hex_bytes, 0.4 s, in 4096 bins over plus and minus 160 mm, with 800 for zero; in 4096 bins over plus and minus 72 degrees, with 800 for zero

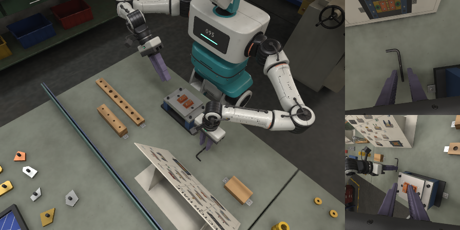R -25 737 716, 45 74 -50, -50 68 54, 26. L 155 954 507, 0 100 0, -67 0 74, 26. Base. Camera 983, 1 82 58, 100 -1 0

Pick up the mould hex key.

800800800800800800CBF80C7E08C9800800800CBF800800800
